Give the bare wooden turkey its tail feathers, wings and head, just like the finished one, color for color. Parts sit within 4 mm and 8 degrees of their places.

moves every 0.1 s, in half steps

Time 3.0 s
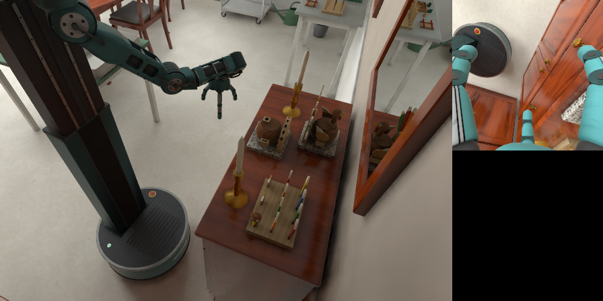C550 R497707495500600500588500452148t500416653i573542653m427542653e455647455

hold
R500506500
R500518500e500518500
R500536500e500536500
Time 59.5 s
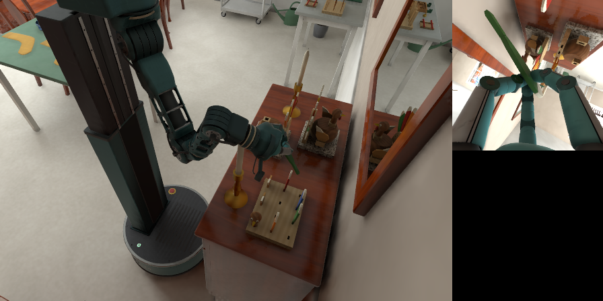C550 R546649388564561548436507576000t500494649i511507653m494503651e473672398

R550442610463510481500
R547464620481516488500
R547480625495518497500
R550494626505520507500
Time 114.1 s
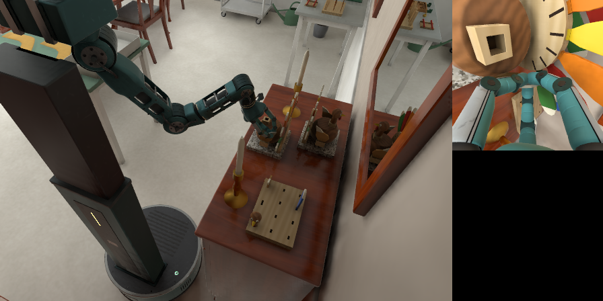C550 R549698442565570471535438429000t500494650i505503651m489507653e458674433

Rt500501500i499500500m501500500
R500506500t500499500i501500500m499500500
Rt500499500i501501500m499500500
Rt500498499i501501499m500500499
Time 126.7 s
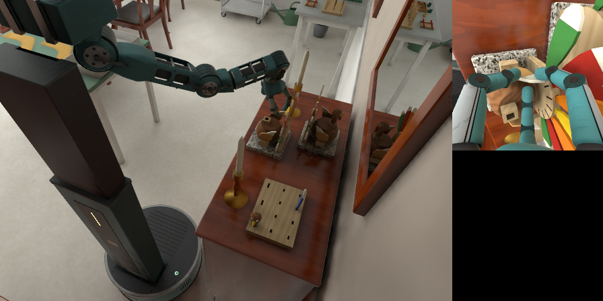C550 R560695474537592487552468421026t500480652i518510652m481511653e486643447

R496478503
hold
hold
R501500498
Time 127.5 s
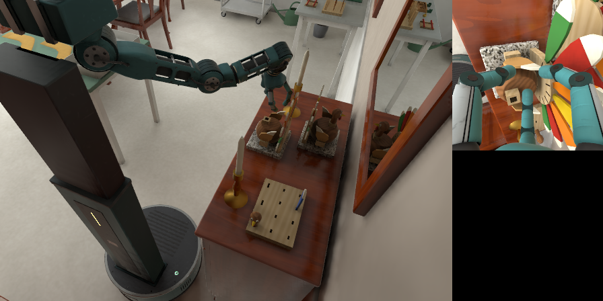C550 R557687473526595483550471418045t500469652i526515652m474515653e488639448

R456408476495536545500t500486500i513507500m488507500
R456398458497550550500t500492500
R462402438501560552500
R474418413507566548500
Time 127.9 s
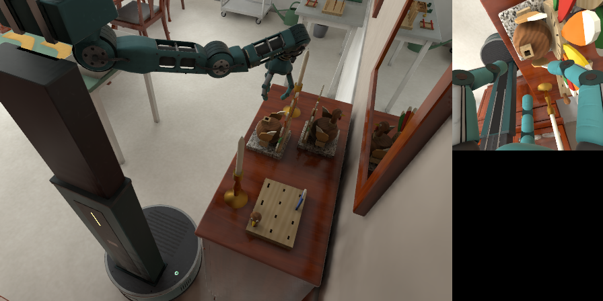C550 R547667463485597481525485404067t500458653i536521652m464521653e496621444

R484436393513568545500
R491456377518566536500
R493472367517562529500
R495488363516554522500
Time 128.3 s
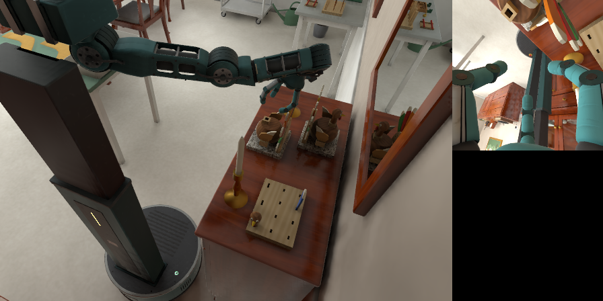C550 R544658438458591506481498402067t500458653i536521652m464521653e500614423

R495496363515548514500
R493506364514540507500
R491514363513536502500
R489522367511532496500
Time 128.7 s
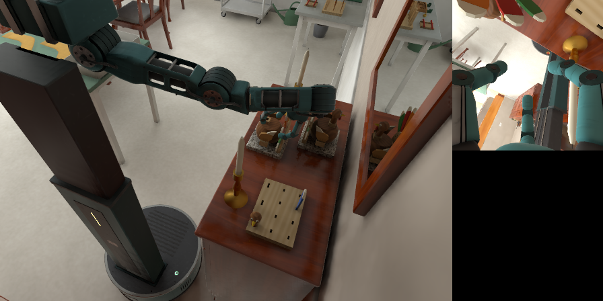C550 R543659414458587525456505410067t500458653i536521652m464521653e496616401

R486532368506528492500
R481544374505522487500
R478554379502520483500
R474568388497516479500
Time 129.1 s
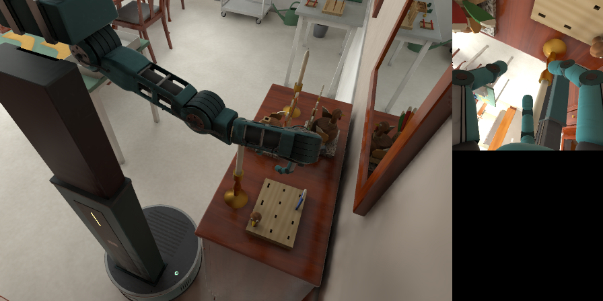C550 R539670385473589536440514421067t500458653i537521652m464521653e488622384

R470576395493514474500
R466586404490510470500
R462590411487508469500
R462590420484506470500
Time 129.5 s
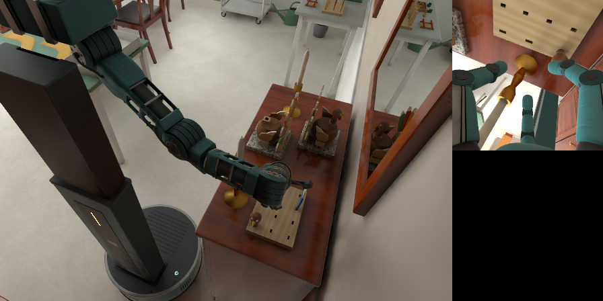C550 R533688365496595530439522424067t500458653i537521652m464521653e475639376

R464582430484504474500
R473562448486502479500
R482544464489502486500
R493522483
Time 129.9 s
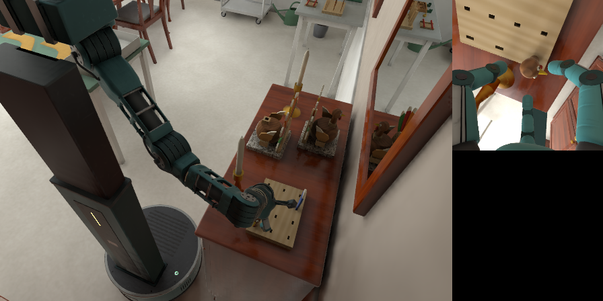C550 R528700354509597522440523423067t500458653i537521652m464521653e465650375

R498508495
hold
hold
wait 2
R498510504t500505500i496498500m505497500
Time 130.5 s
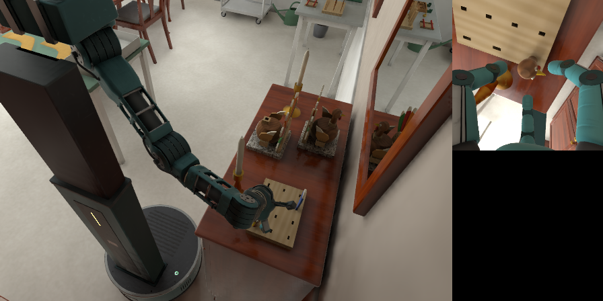C550 R528700354509597522440523423067t500458653i537521652m464521653e465650374

R499520506
R501528507t500505500i496498500
R504526506t500505500i496498500m505497500
R504526506t500505500i496498500m505497500
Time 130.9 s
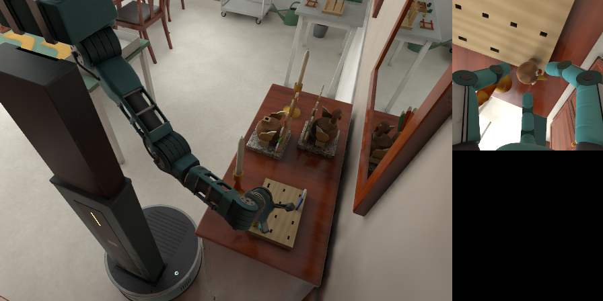C550 R528705356509597522440523423056t500464653i532519652m469518653e465651375

R502522505t500505500i496498500
R500518504t500505500i496498500m505497500
R501512503t500505500i496498500m505497500
R501506503t500505500i496498500
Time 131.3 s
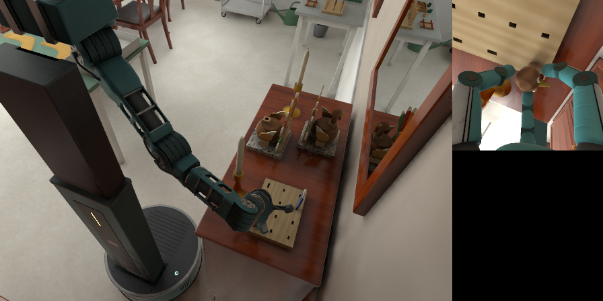C550 R528709357509597522440523423044t500471653i528516652m475514653e465652376

Rt500505500i496498500m505497500
Rt500505500i496498500m505497500
Rt500505500i496498500m505497500
Rt500501500i499500500m501500500
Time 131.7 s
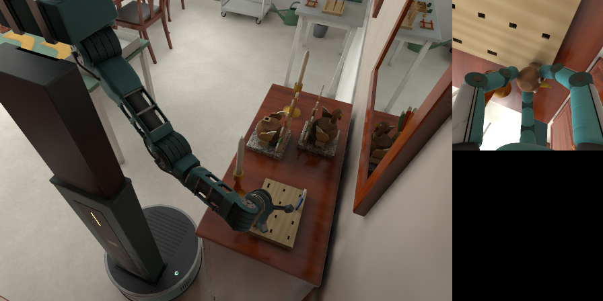C550 R529709357509597522440523423034t500476653i524514653m479512653e465652376

Rt500511495i486492494m514492493
Rt500522488i473484484m528484482
Rt500530483i464479475m536479472
R500498500
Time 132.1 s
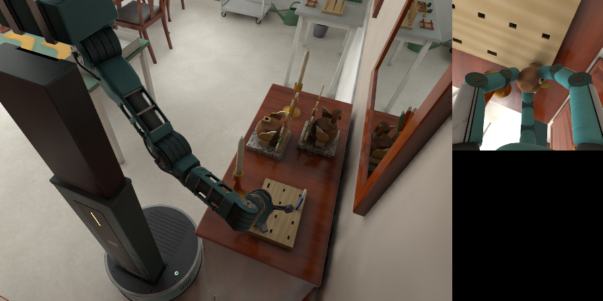C550 R529709357509597522440523423030t500478651i523513651m481511652e465652376

R500488500t500528484m535480474
R498476499
R498468499t500523488i471483482m529483480
R500464500t500519490i474485485m525486484
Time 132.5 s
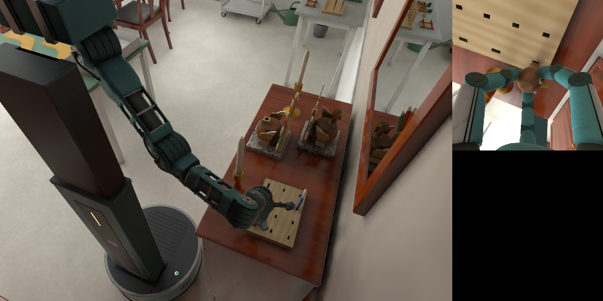C550 R528704357509597522440523423030t500478651i523513652m481511652e465652376

R502456501499500497500
R504444504496496494500
R518426513490486484500
R532408525481478475500
